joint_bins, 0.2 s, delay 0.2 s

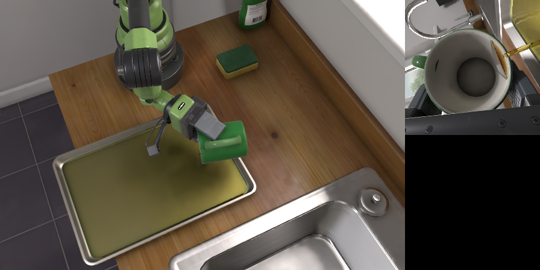R joints 63 80 133 80 136 26, 246 -202 99, 95 -29 -10, -4 21 -98, 78. Camera 370 -639 856, -17 49 -85, 94 33 0

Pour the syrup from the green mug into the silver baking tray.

127 110 135 154 87 142 186
